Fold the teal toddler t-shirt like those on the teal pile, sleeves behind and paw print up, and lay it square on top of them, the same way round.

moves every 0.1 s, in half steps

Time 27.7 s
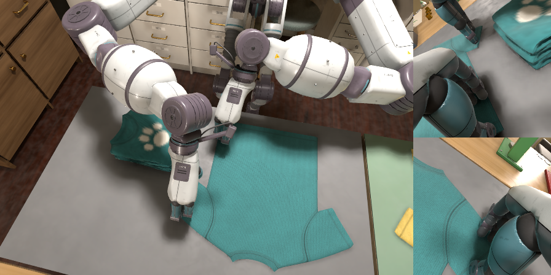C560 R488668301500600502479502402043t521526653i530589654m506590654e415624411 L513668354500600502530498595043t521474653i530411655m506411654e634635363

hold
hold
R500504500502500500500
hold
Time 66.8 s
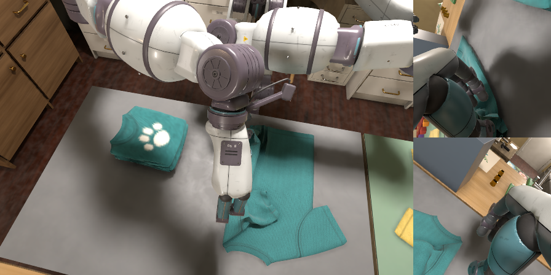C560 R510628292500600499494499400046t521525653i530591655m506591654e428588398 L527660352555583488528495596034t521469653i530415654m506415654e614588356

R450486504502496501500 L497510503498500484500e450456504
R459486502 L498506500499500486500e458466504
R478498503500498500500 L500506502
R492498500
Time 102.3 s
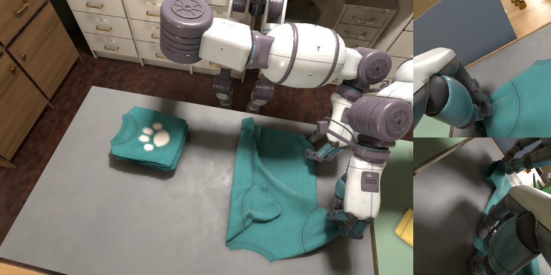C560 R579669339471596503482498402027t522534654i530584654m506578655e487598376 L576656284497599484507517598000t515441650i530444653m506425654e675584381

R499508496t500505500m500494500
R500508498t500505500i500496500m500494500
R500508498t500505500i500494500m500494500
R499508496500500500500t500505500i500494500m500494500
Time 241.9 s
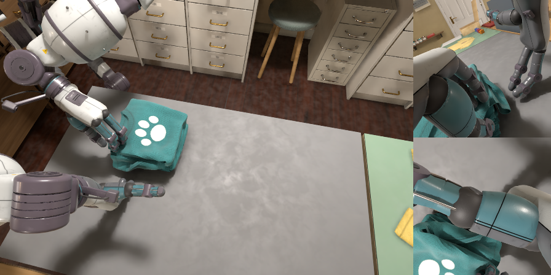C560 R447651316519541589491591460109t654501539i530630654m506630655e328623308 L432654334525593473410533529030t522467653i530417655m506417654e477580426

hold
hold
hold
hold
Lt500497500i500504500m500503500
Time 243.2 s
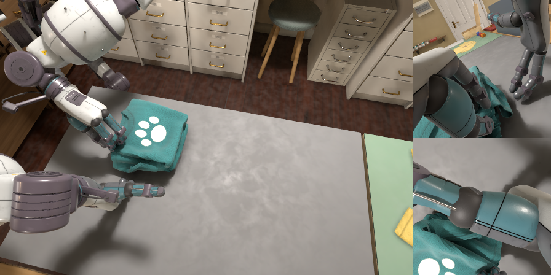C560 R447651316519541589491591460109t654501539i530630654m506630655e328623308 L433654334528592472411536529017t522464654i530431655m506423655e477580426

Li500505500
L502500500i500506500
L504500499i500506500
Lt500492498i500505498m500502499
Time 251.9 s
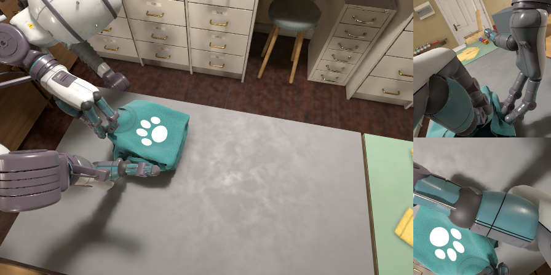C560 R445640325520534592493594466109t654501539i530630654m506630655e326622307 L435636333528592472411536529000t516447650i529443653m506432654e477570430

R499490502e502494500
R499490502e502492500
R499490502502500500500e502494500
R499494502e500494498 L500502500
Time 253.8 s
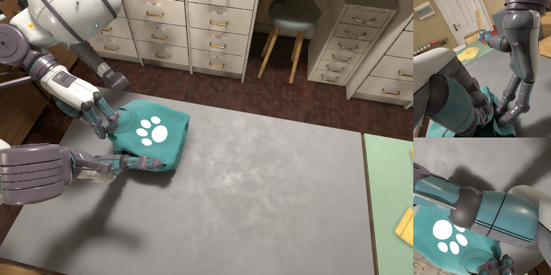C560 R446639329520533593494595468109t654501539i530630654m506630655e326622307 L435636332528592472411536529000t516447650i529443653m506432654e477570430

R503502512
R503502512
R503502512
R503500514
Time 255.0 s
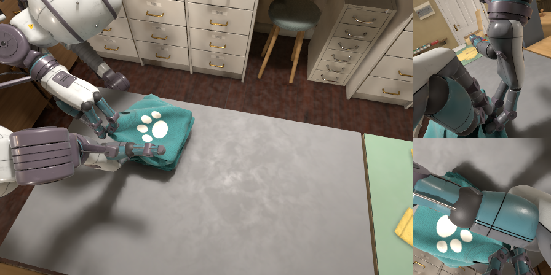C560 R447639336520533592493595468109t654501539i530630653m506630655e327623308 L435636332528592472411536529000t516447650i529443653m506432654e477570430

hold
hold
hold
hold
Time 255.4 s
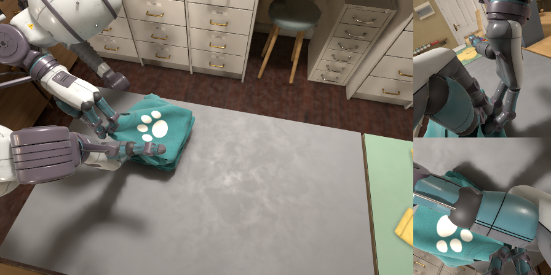C560 R447639337520532593493595468109t654501539i530630653m506630655e327623308 L435636332528592472411536529000t516447650i529443653m506432654e477570430

hold
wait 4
R500494500502502501500
R502492500
R502492500502500500500
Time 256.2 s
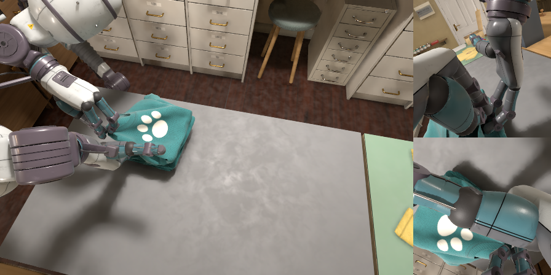C560 R448638337520532593493595469109t654501539i530630653m506630655e327623308 L435636332528592472411536529000t516447650i529443653m506432654e477570430

R500494502
R501496504502500500500
R501498506
R504498509502500500500
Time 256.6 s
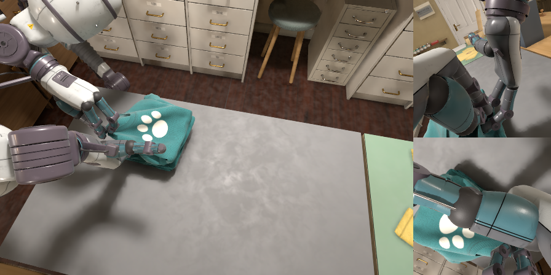C560 R448637337520531593493595470109t654501539i530630653m506630655e328623308 L435636333528592472411536529000t516447650i529443653m506432654e477570430

R505498511
R505500511502500500500e502498500
R505500511e498494499
R504500509502500500500e500498500
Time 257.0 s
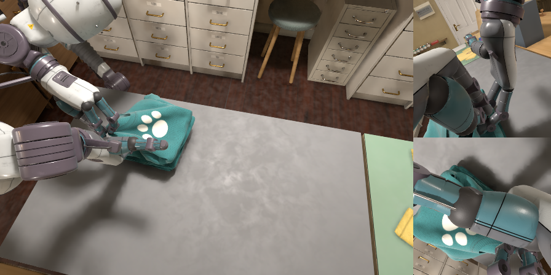C560 R449636340520529593493596471109t654501539i530630653m506630655e328623308 L435636332528592472411536529000t516447650i529443653m506432654e477570430

R502500510502500500500
R505500511502500500500
R505502511502500500500
R505502511
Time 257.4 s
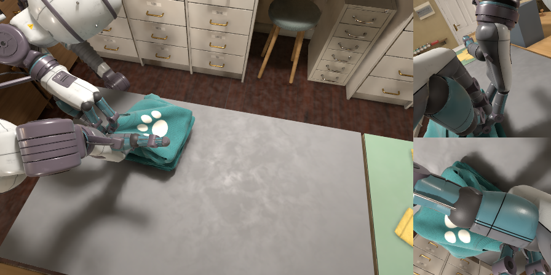C560 R450636342520528594494596473109t654501539i530630653m506630655e329623308 L435636333528592472411536529000t516447650i529443653m506432654e477570430

R502500510502500500500
hold
R500500502
hold
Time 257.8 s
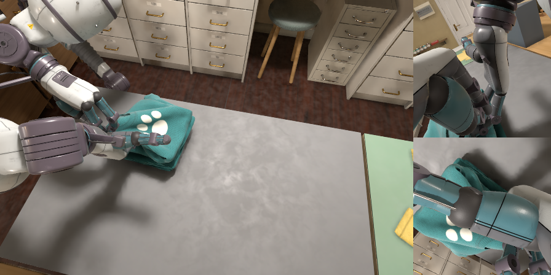C560 R450636343521527594494596473109t654501539i530630653m506630655e329623308 L435636333528592472411536529000t516447650i529443653m506432654e477570430

hold
hold
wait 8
R502500508 L500498502
R505498513 L501498504
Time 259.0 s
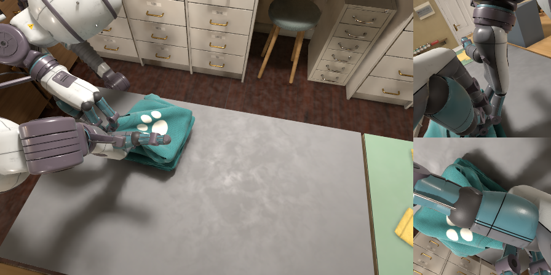C560 R450636344521527594494596473109t654501539i530630653m506630655e329624308 L435636333528592472411536529000t516447650i529443653m506432654e477570431

R505498513 L501498506
R504498507 L503498505500502500500
R500496502 L503498505
R500494498 L502500508500502500500
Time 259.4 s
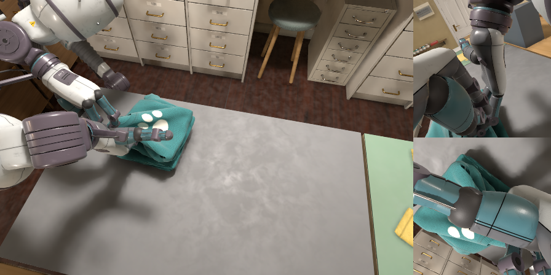C560 R451636346520527594494596473109t654501539i530630653m506630655e330624308 L435636334528592472412536530000t516447650i529443653m506432654e478570432

R499490496 L502500508500502500500
R499488494 L502500510500504500500
R498490492 L503500512
R498494490 L503500512500504500500
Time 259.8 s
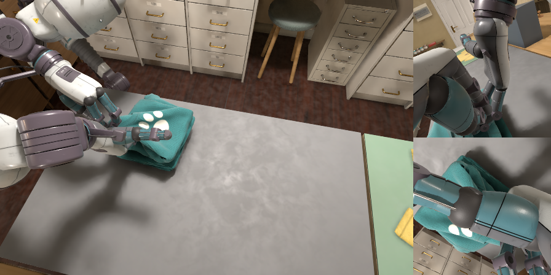C560 R451634344521527594494596473109t654501539i530630653m506630655e330623308 L436636336527592471412536532000t516447650i529443653m506432654e480570434

R497494486 L503500512500504500500
R495494481498500500500 L505500513500504500500
R496496476 L505500513500504500500
R496496476 L503500514
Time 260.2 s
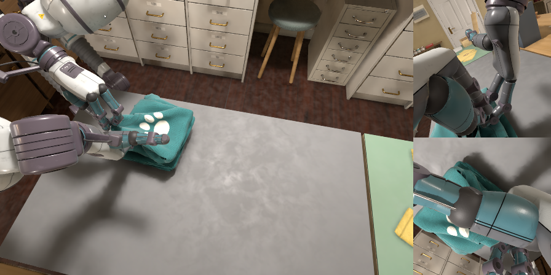C560 R450633341521528594494596473109t654501539i530630653m506630655e330622308 L437636338527592471413536534000t516447650i529443653m506432654e482570437

R496496476498500500500 L503500512500502500500e507492513
R494496475 L503500512500504500500
R494496475498500500500 L503500512
R496496476 L503502512500504502500
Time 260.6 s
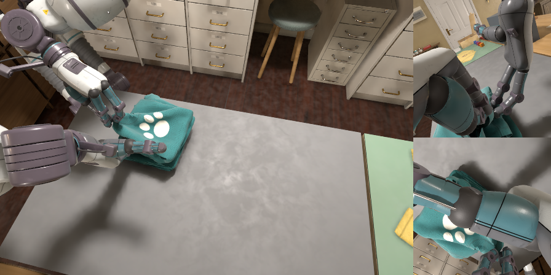C560 R449632335521529593493596471109t654501539i530630653m506630655e329621307 L437636341526592470414536536000t516446650i529443653m506432654e484569439

R496496476498498500500 L504504509
R496496474496500501500 L504504509500502500500
R495496472 L502502510500504500500
R493498473498500500500 L502502510
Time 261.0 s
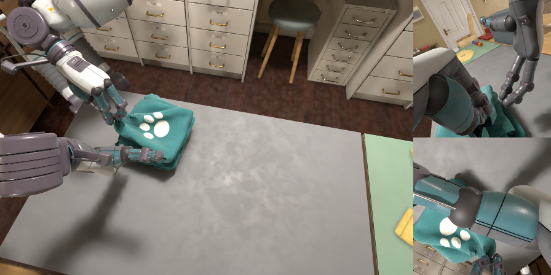C560 R448631330520531593493595470109t654501539i530630653m506630655e329620307 L438637343525592469415536538000t516446650i529443653m506431654e486569442

R495498472498500500500 L505504511500502500500
R495498470496500501500 L504506509502504500500
R494498468 L502504510
R495498470496500501500 L502504510500502500500
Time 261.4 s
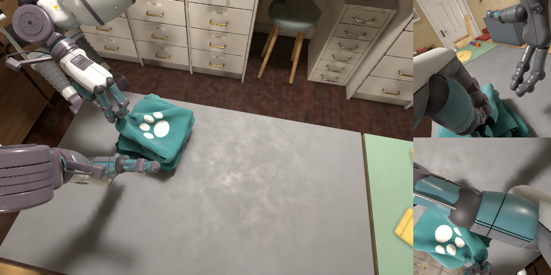C560 R447631323520533592493594468109t654501539i530630653m506630655e329619307 L439637345524592469416536541000t516446650i529443653m506431654e487570444

R498498482
hold
hold
hold
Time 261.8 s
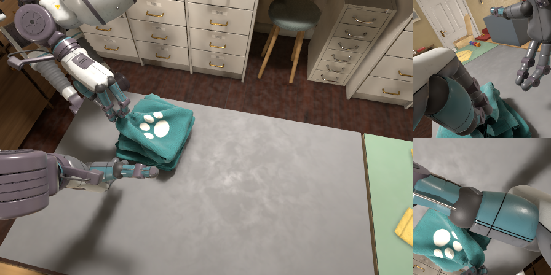C560 R446631321520534592492594467109t654501539i530630653m506630655e330618307 L439638346524592469416536541000t516446650i529443653m506431654e488570445

hold
hold
hold
hold
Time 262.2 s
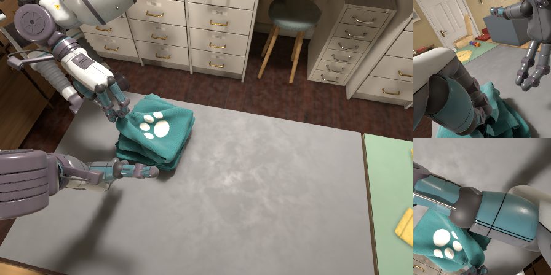C560 R446631321520534592492594467109t654501539i530630653m506630655e330618307 L439638346524592469416536541000t516446650i529443653m506431654e488570445

hold
hold
hold
hold
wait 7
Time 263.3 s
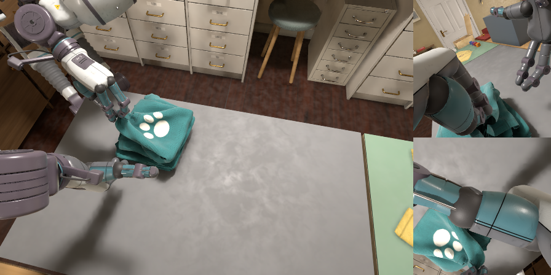C560 R446631321520534592492594467109t654501539i530630653m506630655e330618307 L439638346524592469416536541000t516446650i529443653m506431654e488570445

hold
hold
Li499518491
hold
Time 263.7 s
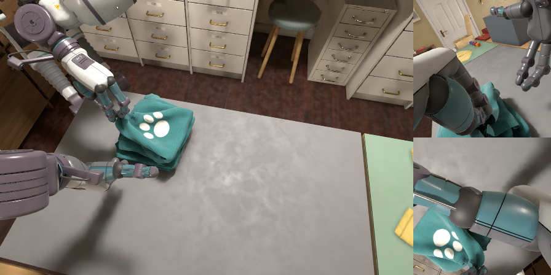C560 R446631321520534592492594467109t654501539i530630653m506630655e330618307 L439638346524592469416536541000t516446650i529443653m506431654e488570445

hold
hold
hold
hold
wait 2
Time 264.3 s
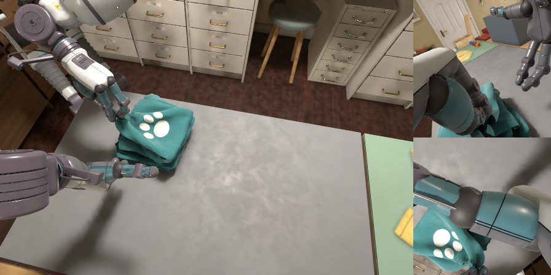C560 R446631321520534592492594467109t654501539i530630653m506630655e330618307 L439638346524592469416536541000t516446650i529443653m506431654e488570445

hold
hold
hold
hold
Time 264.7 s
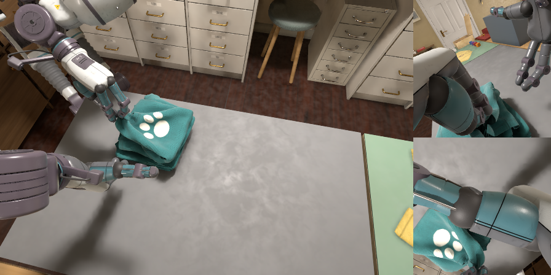C560 R446631321520534592492594467109t654501539i530630653m506630655e330618307 L439638346524592469416536541000t516446650i529444653m506431654e488570445

hold
hold
hold
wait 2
L498508499e497496497
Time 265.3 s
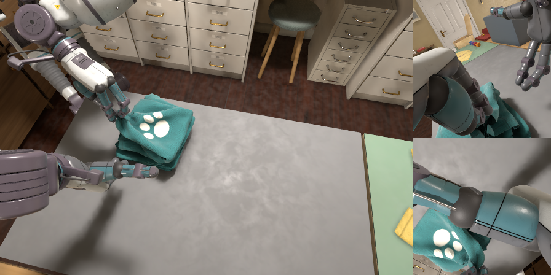C560 R446631321520534592492594467109t654501539i530630653m506630655e330618307 L439638346524592469416536541000t516446650i529444653m506431654e488570445

L495516497
L493520498
L495520497
L495520497
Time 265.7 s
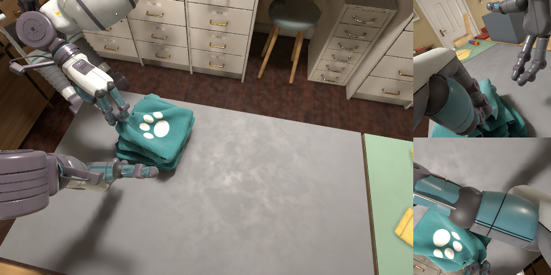C560 R446631321520534592492594467109t654501539i530630653m506630655e330618307 L438642345524592469416536541000t516446650i529444653m506431654e487571443

L495520497
L495520495
L495520495
L495520495e498506492
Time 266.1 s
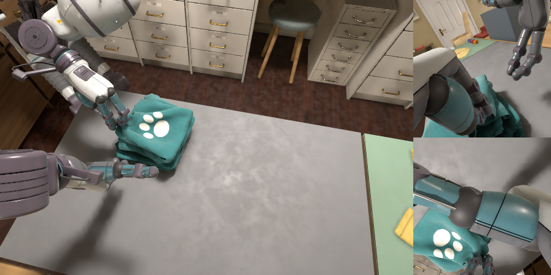C560 R446631321520534592492594467109t654501539i530630653m506630655e330618307 L436646344524592469416536541000t515446650i529444653m506431654e487574441

Re498494499 L495518497e496504491
L497516497e499506494
L497514497e499506494
L498518499
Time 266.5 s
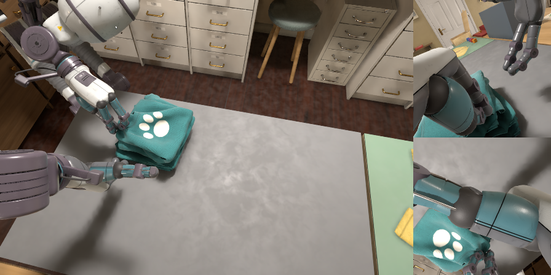C560 R446631321520534592492594467109t654501539i530630653m506630655e330618307 L436650344524592469416536541000t515446650i529444653m506431654e486576439

R500498500 L498514499
L498516499
L498512499
hold
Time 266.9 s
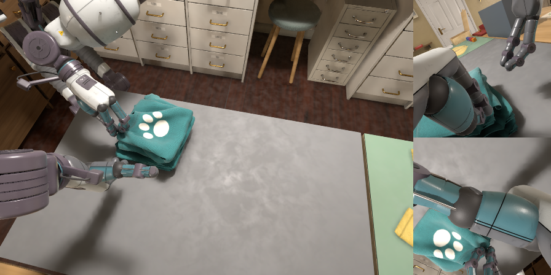C560 R446631321520534592492594467109t654501539i530630653m506630655e329618307 L435653343524592469416536541000t515446650i529444653m506431654e486578438

hold
hold
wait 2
L497500497
L495500495
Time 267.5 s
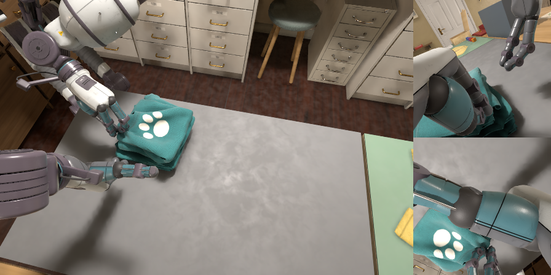C560 R446631321520534592492594467109t654501539i530630653m506630655e329618307 L435652343524592469416536541000t515446650i529444653m506431654e485578437

L492502494
L494502493
L497500495
hold
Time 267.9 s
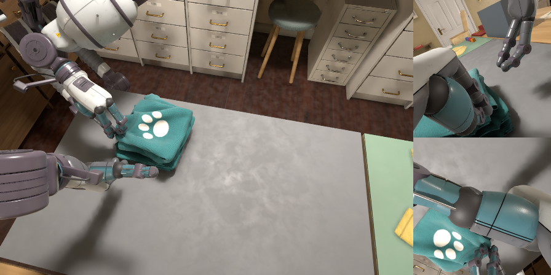C560 R446631321520534592492594467109t654501539i530630653m506630655e329618307 L434653342524592469416536541000t515446650i529444653m506431654e484578436

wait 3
Lt509480491i499514493m501508495
Lt507497498i500494501m500498498
Lt506517503i500480503m500488500
Lt505524504i501476502m500485500
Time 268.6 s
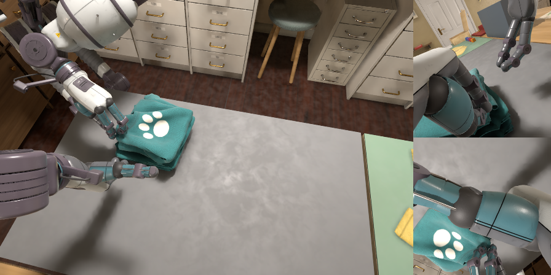C560 R446631321520534592492594467109t654501539i530630653m506630655e329618307 L434653342524592469416536541004t519453651i530433654m506424654e484578436

Lt506525504i500481502m500486501
Lt501512501i500487499m500493500
Lt500503500i500494499m500498500
hold
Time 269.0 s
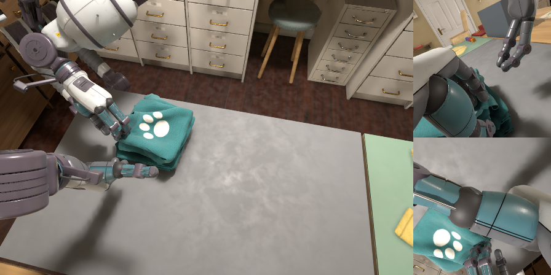C560 R446631321520534592492594467109t654501539i530630653m506630655e329618307 L434653342524592469416536541035t521470653i530416654m506414654e484578436

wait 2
L498500500
L496500501
L494500501
L494498501
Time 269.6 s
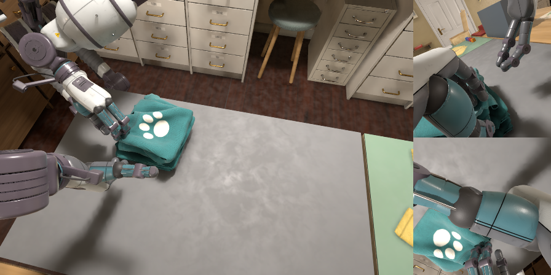C560 R446631321520534592492594467109t654501539i530630653m506630655e329618307 L433653342524592469416536541035t521469653i530415654m506414654e484579436

L494496501
L494492501
L492490502
L492486502e496486499
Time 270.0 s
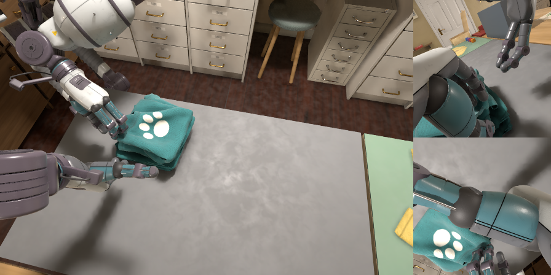C560 R446631321520534592492594467109t654501539i530630653m506630655e329618307 L432651342524592469416536541035t521469653i530415654m506414654e484578435

L494482501e496482501
L494474501e497480503
L495466503
L498460507
